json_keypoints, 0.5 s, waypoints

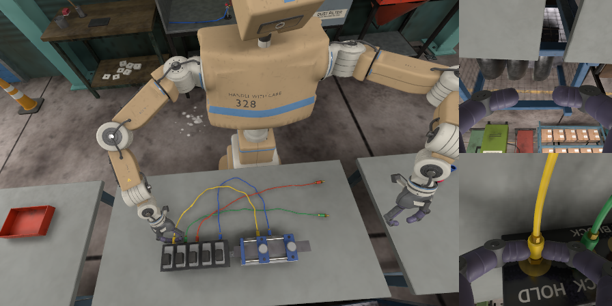R 483 -404 30, 40 19 -89, -1 98 20, 7, tips 0 -12 129, 0 12 130. L 519 382 258, 44 5 -90, -11 99 0, 29, tips 0 23 130, 0 -22 131. Base. Camera 622 -125 963, -51 -2 -86, 7 100 -6
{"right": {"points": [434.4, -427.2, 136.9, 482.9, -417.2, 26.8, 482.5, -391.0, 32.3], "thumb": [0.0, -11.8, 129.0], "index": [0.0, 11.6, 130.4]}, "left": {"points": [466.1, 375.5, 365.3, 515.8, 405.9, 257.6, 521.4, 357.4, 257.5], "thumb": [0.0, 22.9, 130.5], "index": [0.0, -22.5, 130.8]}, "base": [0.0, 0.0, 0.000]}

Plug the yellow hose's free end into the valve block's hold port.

{"right": {"points": [443.3, -427.2, 139.2, 492.8, -414.1, 30.2, 492.6, -394.5, 34.3], "thumb": [0.0, 3.8, 117.6], "index": [0.0, -15.3, 110.1]}, "left": {"points": [466.8, 375.3, 364.9, 516.5, 405.6, 257.2, 522.0, 357.2, 257.1], "thumb": [0.0, 23.2, 130.7], "index": [0.0, -22.6, 130.7]}, "base": [0.1, 0.0, 0.000]}
